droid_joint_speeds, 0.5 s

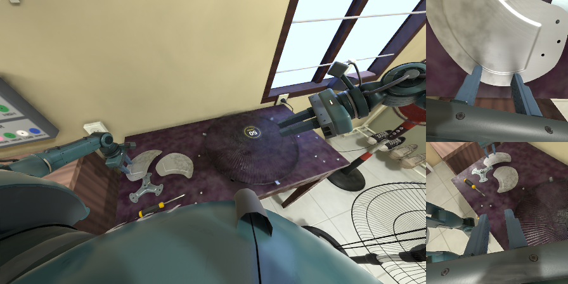R joints 113 60 -114 112 -39 48 -60, 418 -117 1132, 0 77 -64, 100 0 0, 24. L joints 27 63 -50 66 78 -62 104, 399 514 764, 2 -6 -100, -95 -31 0, 44. Torso joints 470. Base. Head 11 49. Camera 104 12 1395, 65 13 -75, 20 -98 0

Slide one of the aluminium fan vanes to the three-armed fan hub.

[0.00, 0.00, 0.00, 0.00, 0.00, 0.00, 0.00, 0.78, -0.12, 0.10, 0.03, 0.18, 0.01, 0.08, 0.37, 0.60, 0.000, 0.000, 0.000, 0.000, 0.00, 0.00]
